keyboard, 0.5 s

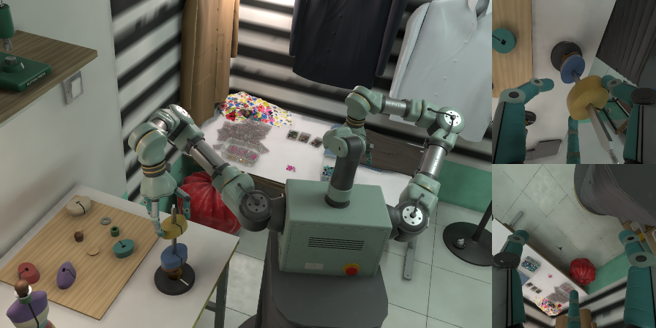R 425 1021 1357, 0 100 0, -100 0 3, 142, tips 0 -82 147, 71 41 147, -71 41 147. L -140 966 959, 20 96 -20, 91 -11 39, 83, tips 0 55 147, 38 -22 146, -42 -27 147. Base. Camera 1191, 5 62 79, 100 -8 0

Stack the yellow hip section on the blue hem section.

L> d1 f71 l1 x19 thumb 0 -2 0 index -3 1 -1 middle 1 2 -1
